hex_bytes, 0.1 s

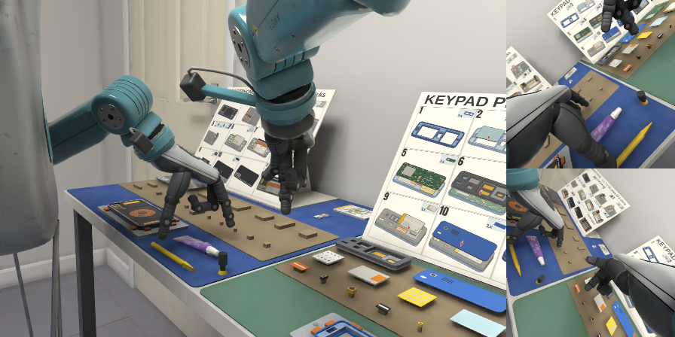R 43 141 491, 0 100 0, 38 0 92, 0, tips 51 87 91, 15 61 128, 6 43 75. L -80 218 620, 5 100 -6, -85 2 -52, 72, tips 15 12 123, 15 -105 124, 6 -43 74. Base. Camera 252, 1 19 98, 100 -4 0

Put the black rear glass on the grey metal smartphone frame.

85681681A7FF8007C7FFF8147FE80180080080080080080079C7DA7F38008008006228007B28137FF84E814800800800800800800
